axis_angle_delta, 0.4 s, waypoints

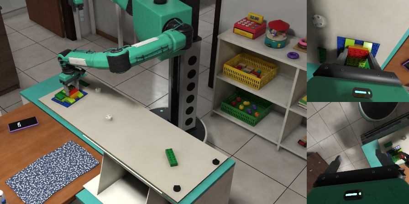R 404 -374 324, -1 0 -100, 0 100 0, 110. L 616 -10 67, 0 1 -100, 91 40 0, 63. Base. Camera 1081 1679 1224, -40 -70 -59, -86 51 -1

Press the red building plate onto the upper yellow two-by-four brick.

right position: 0.0 0.0 0.0
left position: -0.1 0.0 0.0; rotation: 0.44 0.82 -0.36 0.1; gripper: 7.7
base: 0.0 0.0 0.0
